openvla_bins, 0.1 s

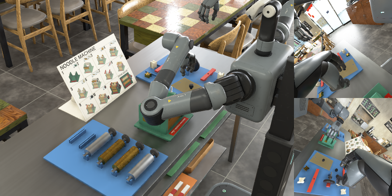R 332 -417 1978, 1 81 59, -82 34 -46, 32, tips 16 23 124, 26 71 125, 6 71 125, -15 71 121. L 190 -128 1785, 1 81 58, -66 44 -61, 33, tips 17 -22 123, 26 -71 125, 6 -72 124, -15 -72 121. Base. Camera 1172, 0 -81 -59

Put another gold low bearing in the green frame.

128 128 128 128 128 128 86 128 128 128 128 128 128 128 128 128 128 128 128 140 127 141 128 132 131 88 128 128 128 128 128 128 128 128 128 128 128 128 128 128 128
